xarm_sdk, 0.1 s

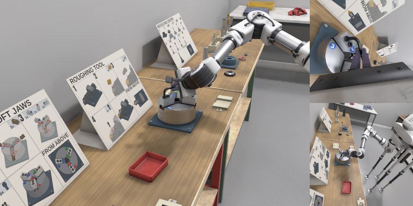R 816 46 165, 66 -55 -51, 39 -33 86, 7. Base. Camera 378 1203 688, 37 -82 -43, -91 -41 -1
arm.set_servo_cartesian([816.3, 45.7, 165.2, 120.5, -0.1, 50.1])
arm.set_gripper_position(54)
base.move(0.0, 0.0, 0.0)

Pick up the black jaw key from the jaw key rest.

arm.set_servo_cartesian([816.3, 45.7, 164.1, 120.7, 0.3, 50.2])
arm.set_gripper_position(178)
base.move(0.1, 0.0, 0.0)
